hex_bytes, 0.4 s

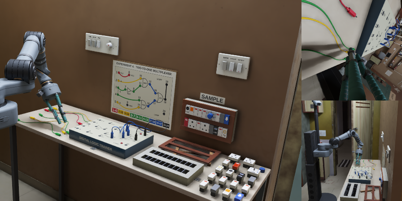R -422 623 1635, 50 77 -41, 84 -32 44, 25. Base. Camera 682, 2 28 96, 100 -7 0

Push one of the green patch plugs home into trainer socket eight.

7497EA8A594F7B5724CDA800800800
